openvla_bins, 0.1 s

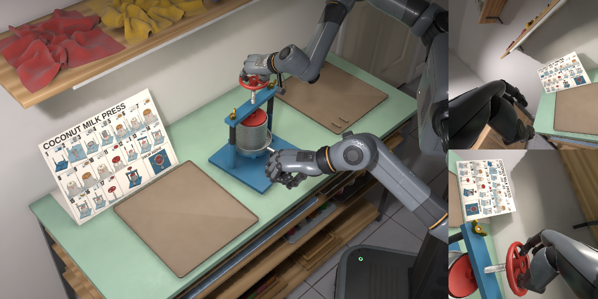R 98 -231 1799, 1 25 97, -94 -32 10, 17, tips 12 24 123, 26 70 125, 6 44 68, -13 41 60. L 136 74 1352, -33 62 71, 92 38 10, 24, tips 17 -18 124, 26 -74 125, 6 -44 75, -13 -40 66. Base. Camera 2236, 0 -71 -70

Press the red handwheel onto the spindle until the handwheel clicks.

128 127 128 128 127 127 42 128 127 129 128 128 128 128 128 129 128 128 129 128 128 128 128 128 128 65 128 128 128 128 128 128 128 128 128 128 128 128 128 128 128
